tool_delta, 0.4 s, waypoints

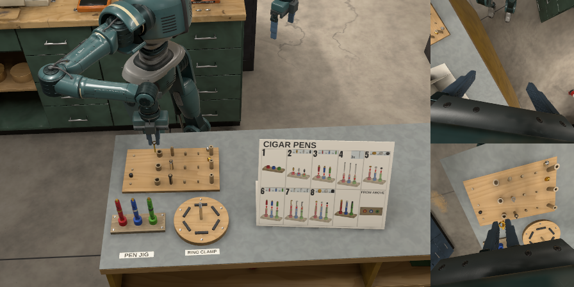R -223 1252 1164, 0 100 1, 100 0 2, 14. L 225 1066 1539, 0 100 0, 58 0 81, 110. Base. Camera 1441, -1 74 68, 100 1 0

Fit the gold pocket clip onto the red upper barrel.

R364430473500499499497 L500500500 B500500500
